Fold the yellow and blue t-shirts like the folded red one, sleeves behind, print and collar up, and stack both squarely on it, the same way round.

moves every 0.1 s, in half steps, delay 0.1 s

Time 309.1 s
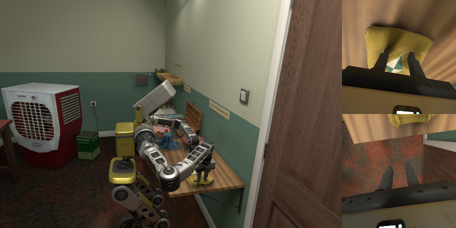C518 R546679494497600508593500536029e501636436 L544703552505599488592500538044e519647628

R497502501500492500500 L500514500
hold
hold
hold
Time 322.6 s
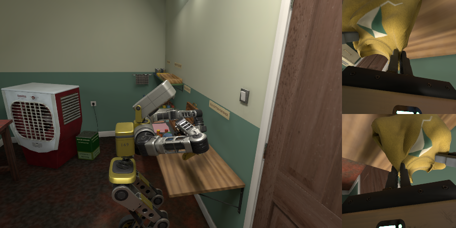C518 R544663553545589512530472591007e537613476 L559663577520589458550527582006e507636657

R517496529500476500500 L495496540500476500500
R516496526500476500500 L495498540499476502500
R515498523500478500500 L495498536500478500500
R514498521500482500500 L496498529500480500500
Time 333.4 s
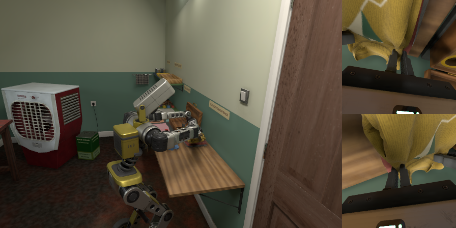C518 R569694661539585537468474591007e538637569 L566694689548587492489516598012e473645666

R502504496498502499500 L500502504504498500500
R501504494496502498506 L499502506504498500505
R502502492496502500500 L498502508504498502500
R502500492496502500500 L498502508504498502500
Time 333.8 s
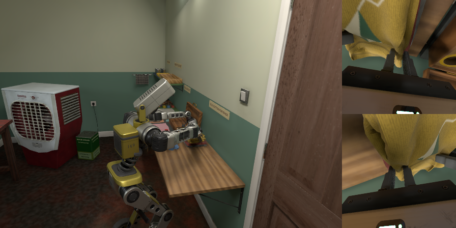C518 R569694659539585534470477593020e537637570 L566694691548588494488513598020e473645666

R503502490494502499500 L499502511506498501500
R503502486494502499500 L496502516506498501500
R504502484494504499500 L498502517506496501500
R505502482494504499500 L497502519506496501500
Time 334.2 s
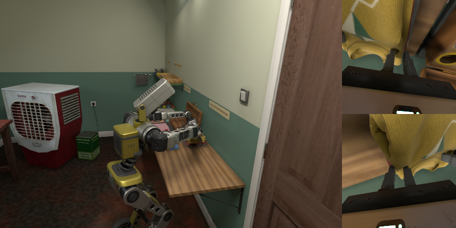C518 R569694657540586530471480594020e538636570 L566694693547588498487509599020e473644666

R504504484494504499500 L496502516506496501500
R505502482494504499500 L497502514506496501500
R504500484494502499500 L497500510506498501500
R503498486494502499500 L496496507504498500500
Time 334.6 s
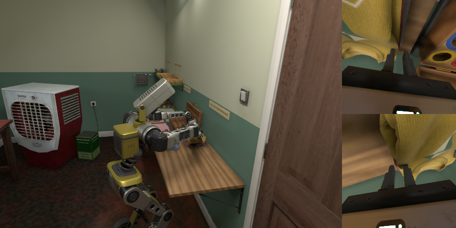C518 R570695654542587526474484595020e539636569 L565695696547588503484505599020e473644666

R497488487 L495488504504498502500
R492478489 L493478501
R490470488498502499500 L489468499
R490466488 L488466498
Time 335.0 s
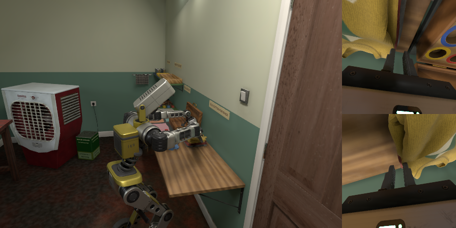C518 R569692651543588523475487596020e541633567 L564691697546589506483502598020e470642669

R489464487 L486466497
R487464482 L485466494503500499500
R484464478 L481464493
R482464477 L480464490
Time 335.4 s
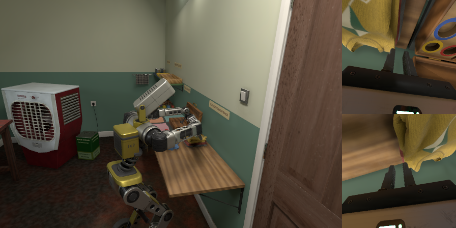C518 R567685648543587522475488596020e543629564 L561685696546588507483502598020e467640671

R482468477 L480466490
R484470478 L483470489
R489478483 L486476493
R492484489 L490484493
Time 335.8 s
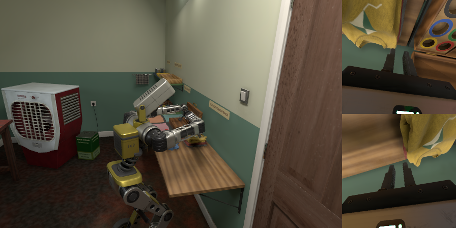C518 R563678643543587522475488596020e547624559 L557678694546588507482501598020e462638675

R497492494
hold
R500502500 L500500500
hold
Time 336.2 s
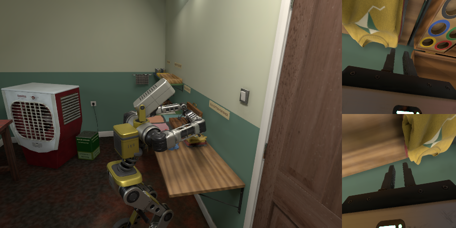C518 R562675641543588522475488596020e548622558 L556675693546588507483501598020e460637676

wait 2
R499498497499500502500 L505502496500498500505
R497496492498500504500 L510502489500498500514
R497494485495500504500 L516504481
R492492480495500504503 L524506476500498500512
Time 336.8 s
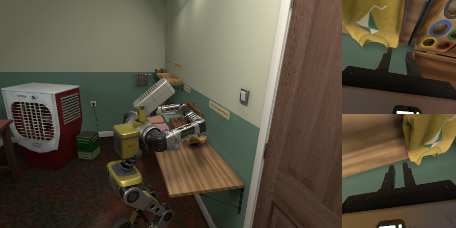C518 R562675641542588521476488596020e548622557 L556676692546588507482501598034e461637675

R489490474495502506500 L528510472
R487488469494502508500 L532510469500498500513
R487488464494502508500 L531512471500498500500
R484490460494502508500 L530514473500496500513
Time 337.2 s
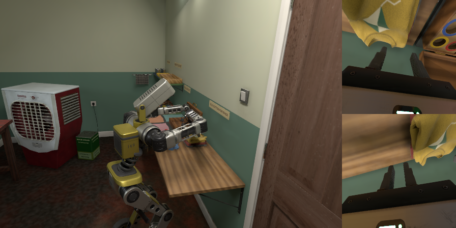C518 R560673634537591517477491597023e550620553 L563678686546588508480501598059e468638671

R483492460494502508500 L529516474
R481492459495502509500 L528516476500498500500
R480490456496500512503 L529516479
R477490452498500512504 L528518481
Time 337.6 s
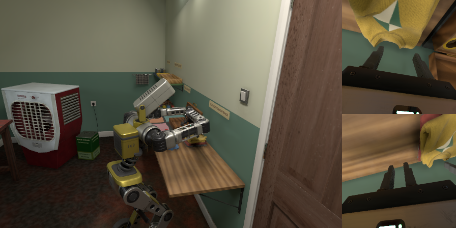C518 R556671625532594513478493597023e553618546 L569681681546589509478502598072e474639667

R475492449500500513500 L528520481
R470492444499498515500 L526522484501498498503
R470494444499498515500 L524524488
R470494449501500516500 L519526490500500500500
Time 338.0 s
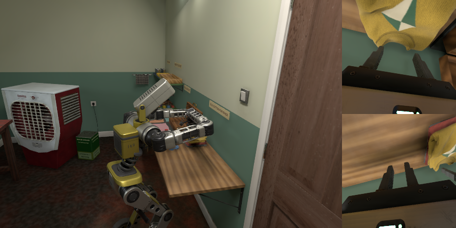C518 R550669614522597513478492597027e557618536 L575686677546588509477501597075e479640662

R474496455500500513500 L512524495
R477496461500498509503 L504524497
R479494467501498507500 L500524500
R480496469501500507500 L502522501500500500497
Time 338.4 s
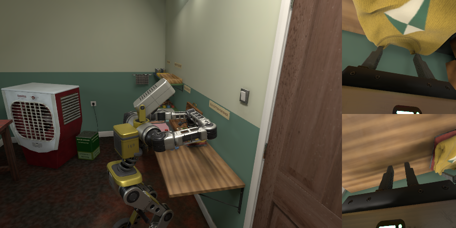C518 R545668605514598514478489597030e559619529 L577690676546589509478502597075e481642660

R483496476501500507500 L502520501
R487498482501500507500 L500518500
R491498486 L500514500
R495500493501500503500 L500510500
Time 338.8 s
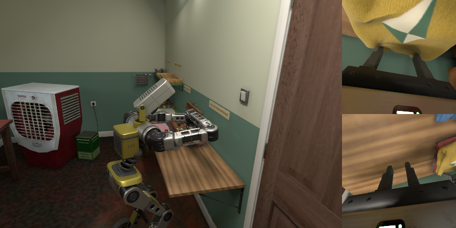C518 R541667600509598515479487597030e560620524 L578694676546588509478502597072e481644659

R497500496
L498508499500500500503
hold
hold
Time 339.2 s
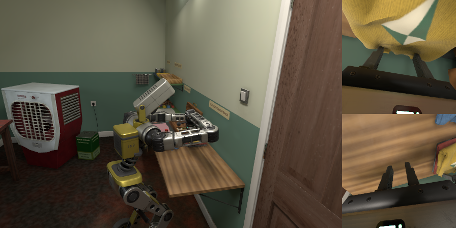C518 R541667599508598515479487597030e560620523 L578695675546588510478501597074e481644659

L499508502
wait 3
L497498501499500502497
L497488501499500502490
L496476500499500502490
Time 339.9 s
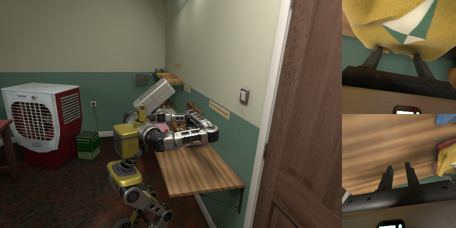C518 R541667599508598515479487597030e560620523 L577694676546588509478501598065e481644659

L490464497499500502497
L481460497500500504500
L471464494499502506496
L457470491498500508500
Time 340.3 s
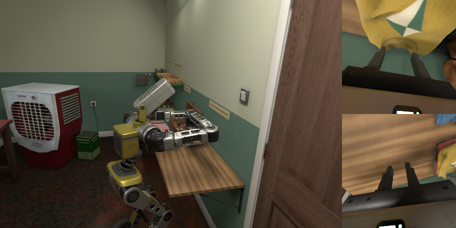C518 R541667599508598515479487597030e560620523 L573686675543590509478501598057e478640663

L446474490497500510494
L443482488498500512500
L439492487498500512500
L435502487496500512500
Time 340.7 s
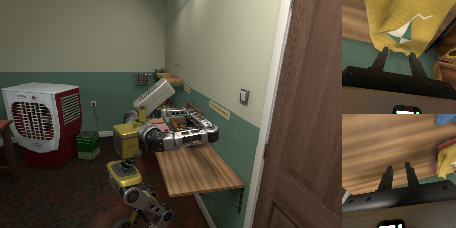C518 R541667599508598515479487597030e560620523 L563682673537593508478500598051e472639668

L432510487496500512496
L437518488496500512500
L447524489498500512500
L465530493497500510500
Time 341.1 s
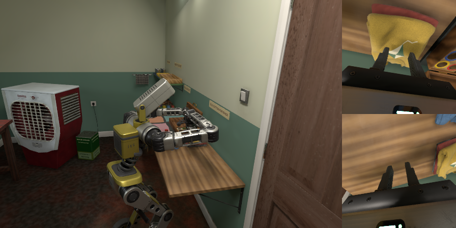C518 R541667599508598515479487597030e560620523 L549685670530595506478501597047e462639674

L482536495
L492542498
L496542498
L498536499
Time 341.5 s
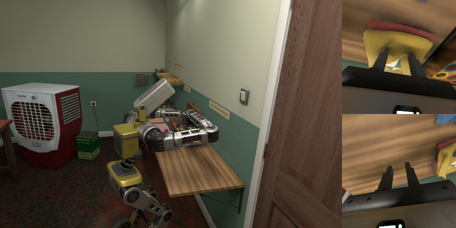C518 R541667599508598515479487597030e560620523 L546693669527596505478501597047e459642675

L500526500500500500497
L500516500
hold
hold
hold
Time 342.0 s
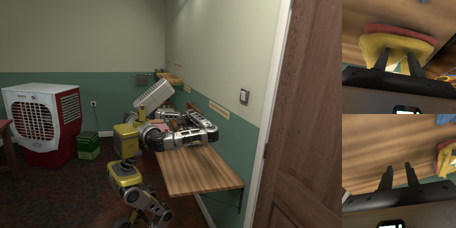C518 R541667599508598515479487597030e560620523 L546696669527596506478500597045e459644675

hold
L502502501500500500500
hold
L500504500
hold
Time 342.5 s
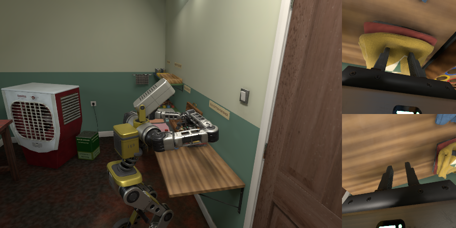C518 R541667599508598515479487597030e560620523 L546695670527596507478500597044e459644675

hold
hold
L500500500500500500500
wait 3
L500502500500500500505
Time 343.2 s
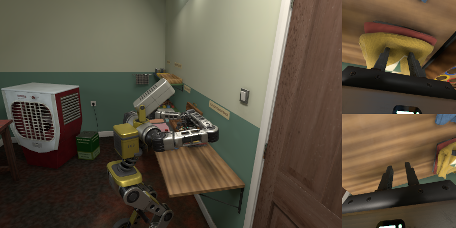C518 R541667599508598515479487597030e560620523 L546695670527596507478500597044e459644675

L501508498499500502500
L499514497496502503508
L499514497
L500512500499500502512
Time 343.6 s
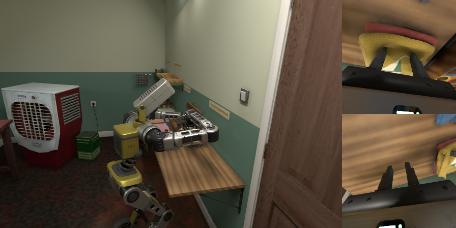C518 R541667599508598515479487597030e560620523 L546695669527596506478500598056e460644675

L500512500499500502500
L499510502499500502506
L497506501
L497500501497500501503
